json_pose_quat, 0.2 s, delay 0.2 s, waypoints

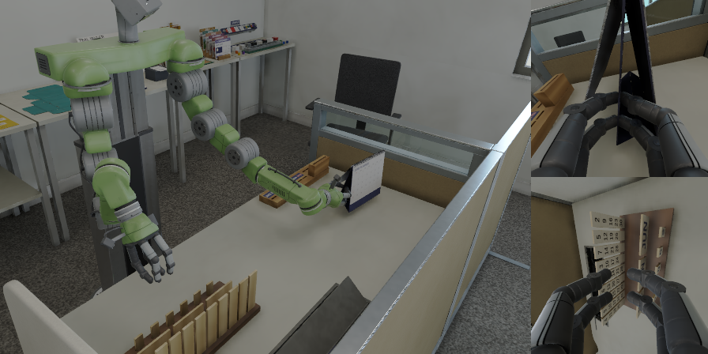R 584 -389 223, 56 0 -83, -83 0 -56, 20, tips 18 -18 147, 18 18 147, -18 18 147, -18 -18 147. L 646 446 96, 1 96 -28, 97 -8 -23, 0, tips 19 5 144, 18 -6 145, -18 -7 145, -18 4 145. Base. Camera 1251 -888 939, -52 71 -48, 79 61 4
{"right": {"position": [0.584, -0.389, 0.223], "rotation": [0.205, -0.675, 0.679, -0.206], "gripper": 0.020, "thumb": [0.018, -0.018, 0.147], "index": [0.018, 0.018, 0.147], "middle": [-0.018, 0.018, 0.147], "ring": [-0.018, -0.018, 0.147]}, "left": {"position": [0.646, 0.446, 0.096], "rotation": [0.469, -0.631, -0.490, -0.375], "gripper": 0.000, "thumb": [0.019, 0.005, 0.144], "index": [0.018, -0.006, 0.145], "middle": [-0.018, -0.007, 0.145], "ring": [-0.018, 0.004, 0.145]}, "base": [0.000, 0.000, 0.000]}

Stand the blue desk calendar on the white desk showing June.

{"right": {"position": [0.583, -0.390, 0.224], "rotation": [0.204, -0.675, 0.678, -0.207], "index": [0.018, 0.018, 0.146], "middle": [-0.018, 0.018, 0.146]}, "left": {"position": [0.644, 0.446, 0.073], "rotation": [0.462, -0.638, -0.483, -0.381], "thumb": [0.019, -0.022, 0.124], "index": [0.017, 0.022, 0.129], "middle": [-0.018, 0.025, 0.125], "ring": [-0.019, -0.033, 0.115]}}
